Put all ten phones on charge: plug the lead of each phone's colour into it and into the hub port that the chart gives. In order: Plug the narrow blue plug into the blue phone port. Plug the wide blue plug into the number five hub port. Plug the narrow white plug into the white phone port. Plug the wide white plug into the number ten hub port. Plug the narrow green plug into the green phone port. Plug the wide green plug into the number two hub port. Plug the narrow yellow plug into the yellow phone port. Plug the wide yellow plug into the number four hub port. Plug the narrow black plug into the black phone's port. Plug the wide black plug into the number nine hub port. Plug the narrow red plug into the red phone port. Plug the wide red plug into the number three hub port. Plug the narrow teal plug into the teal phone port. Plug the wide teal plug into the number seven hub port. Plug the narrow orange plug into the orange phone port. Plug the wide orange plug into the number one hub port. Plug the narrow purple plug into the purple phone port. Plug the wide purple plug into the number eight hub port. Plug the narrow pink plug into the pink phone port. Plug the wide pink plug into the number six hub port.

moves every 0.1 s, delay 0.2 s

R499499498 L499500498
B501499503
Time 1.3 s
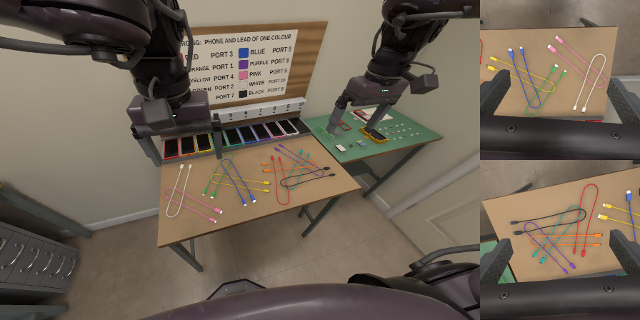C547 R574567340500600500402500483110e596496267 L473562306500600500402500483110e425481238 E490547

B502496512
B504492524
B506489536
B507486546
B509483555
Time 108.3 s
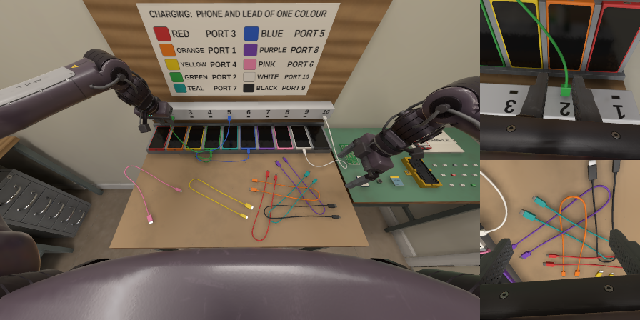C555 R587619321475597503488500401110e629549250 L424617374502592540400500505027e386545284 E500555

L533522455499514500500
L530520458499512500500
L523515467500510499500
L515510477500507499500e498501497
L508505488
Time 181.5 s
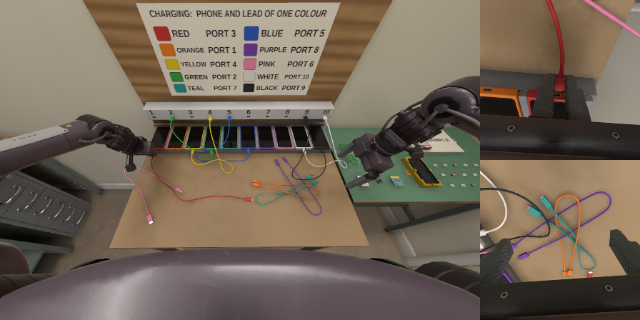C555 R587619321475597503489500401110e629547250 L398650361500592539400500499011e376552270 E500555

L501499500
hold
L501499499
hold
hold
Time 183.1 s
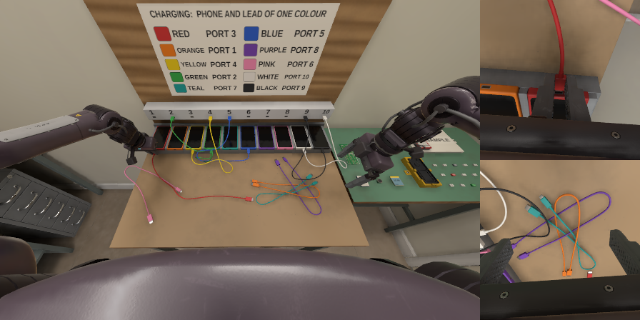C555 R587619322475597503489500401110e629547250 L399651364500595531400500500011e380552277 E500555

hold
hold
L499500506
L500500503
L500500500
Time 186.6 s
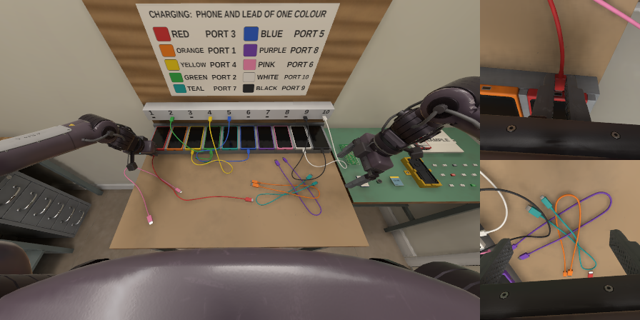C555 R587619321475597503489500401110e629547250 L398651362500592539400501498011e377553271 E500555

hold
hold
L501500500500500501500
L501501501
L500501503
L500500504
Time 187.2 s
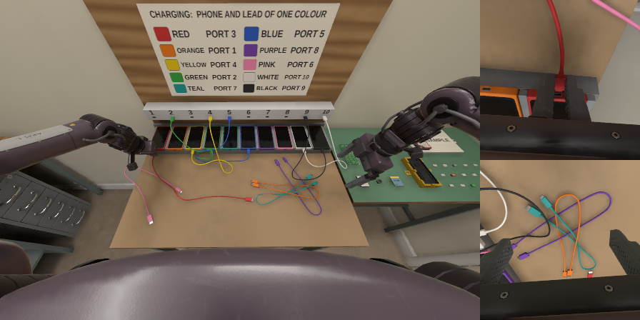C555 R587619321475597503489500401110e629547250 L399652362499592539400500499011e377553271 E500555

L500499504
L500498504
L500498506
L500498509
L500498511502500500500
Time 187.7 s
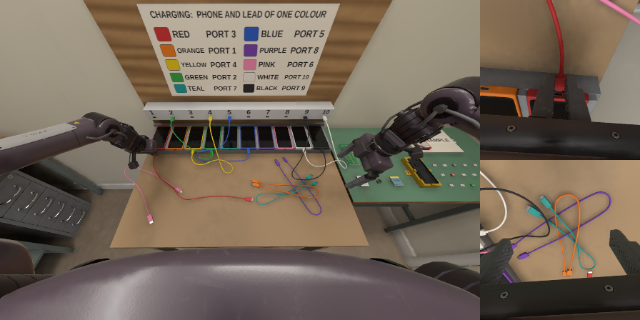C555 R587619322475597503489500401110e629547251 L399652364499593537400500499011e378553274 E500555

L499499512
L499499512
hold
hold
L499499509
L500499506
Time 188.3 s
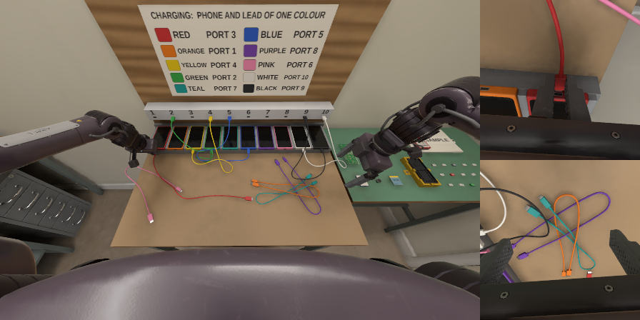C555 R587619323475597503489500401110e629546252 L398652365499593536400500499011e379553277 E500555

L500499503
L500498500
L500498497
L501498495
hold
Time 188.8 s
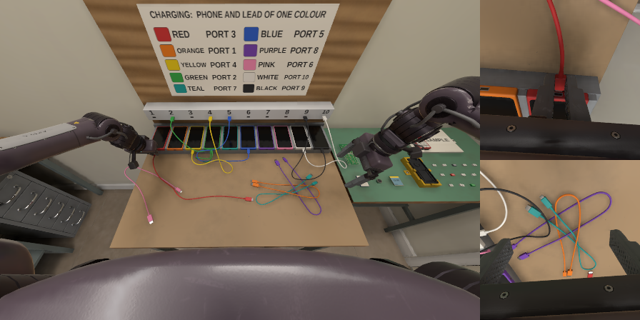C555 R587619322475597503489500401110e629546251 L398652363499593538400499499011e378553274 E500555

L499499496
hold
hold
hold
hold
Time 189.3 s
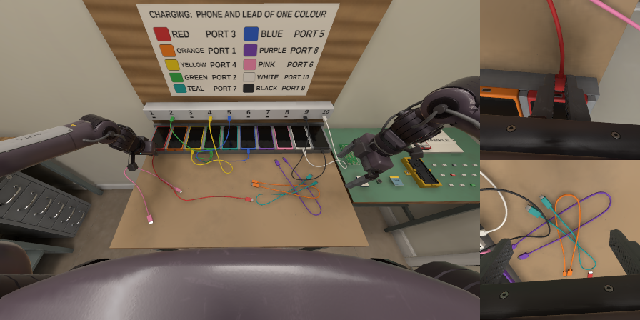C555 R587619321475597503489500401110e629547250 L398652362499592539400500499011e377553271 E500555

L500498500
L500496501
L501497502
L500499503e503498506
L500499504e504498507
L500498505e504499507
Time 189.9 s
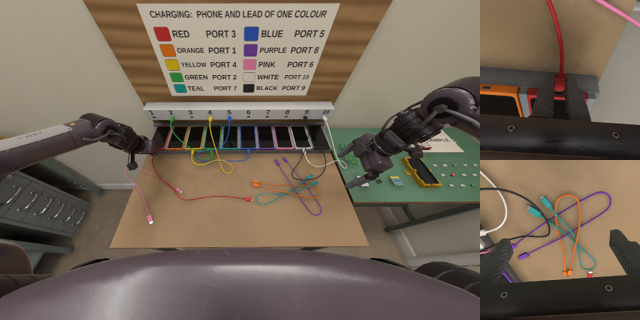C555 R587619321475597503489500401110e629547250 L399651363499592539400500499011e377553272 E500555

L500500505
L500500507
L500500509
L500500510
hold
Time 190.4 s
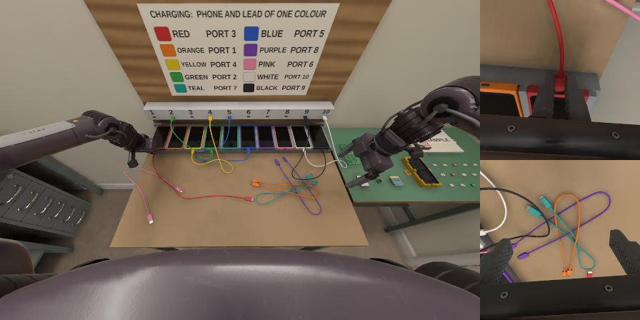C555 R587619322475597503489500401110e629547251 L399651365499593538400500499011e378552275 E500555

hold
hold
L500500504
L500500502502500500512
hold
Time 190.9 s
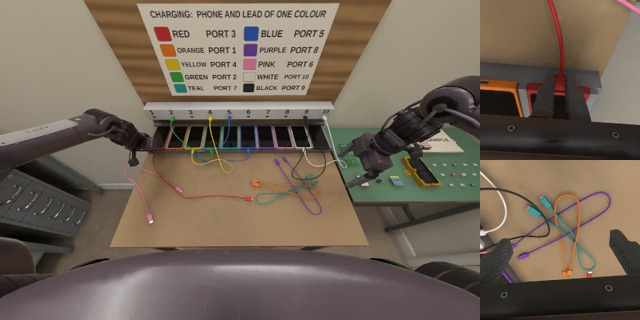C555 R587619322475597503489500401110e629546251 L399651366499593537400499499011e379552276 E500555

L500500502
hold
hold
hold
L500497498
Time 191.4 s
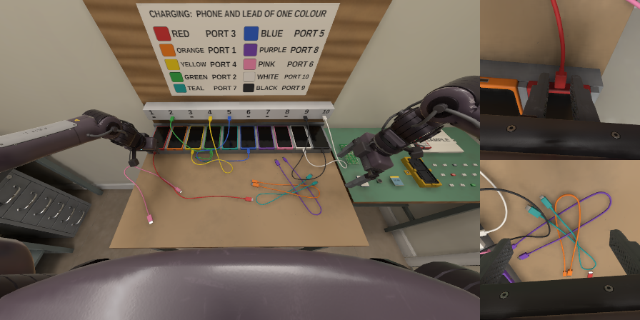C555 R587619322475597503489500401110e629546250 L399651366499592539400499499023e379552275 E500555

L500487495
L500476490500501500500
L503468482
L510465475500504499500
L529475474500513500500
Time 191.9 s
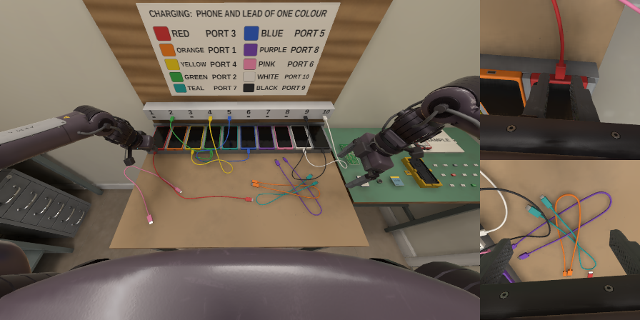C555 R587619321475597503489500401110e629547250 L399644362499592539400499500023e377551271 E500555

L549488476500521500500e499495497
L559500479499525500500e503497507
L562505481499527500500e506497513
L562508480500527500500
L561507479500527499503
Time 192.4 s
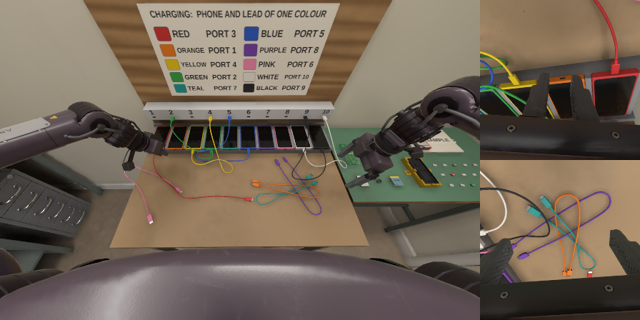C555 R587619322475597503489500401110e629546250 L422636350512592537405500533023e374548265 E500555

L560508476500527499500
L559507475500527500500e516501527
L558508474500528500500e519499529
L558508474500528499500e522499530
L556508471500528500500e526502531
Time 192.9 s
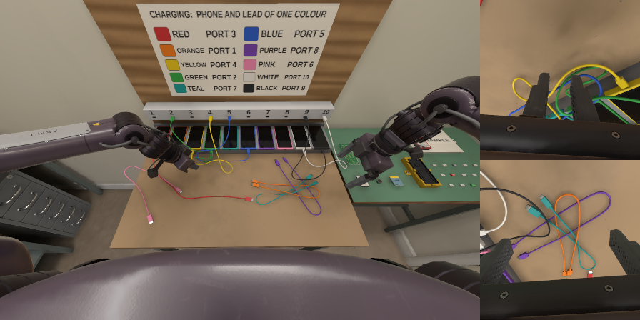C555 R587619322475597503489500401110e629547250 L455641338529592525435499576026e379549276 E500555

L556507470500528500500e530503532
L554508469500529499500e534505531
L553508469500529499500e539503531
L549508469500528500500
L543507471500526500500
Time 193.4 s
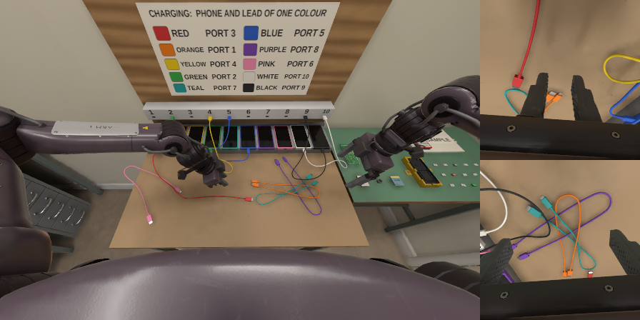C555 R587619321475597503489500401110e629547250 L487645322538592506485500599026e394549293 E500555

L532505477500520500500
L522503484500514499500
L510501491500507499500
L502499497500502500500
hold
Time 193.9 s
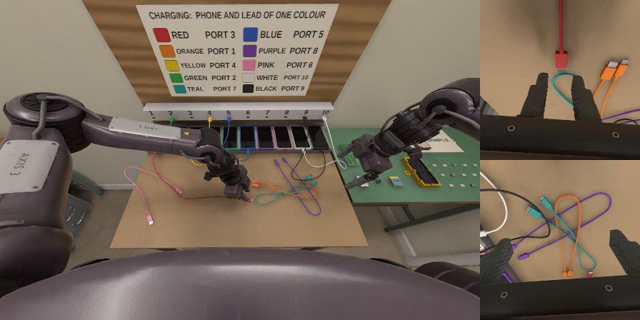C555 R587620321475597503489500401110e628547250 L506649310538592491524500597026e413552304 E500555

hold
hold
L499500499
L498500499
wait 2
L499500499
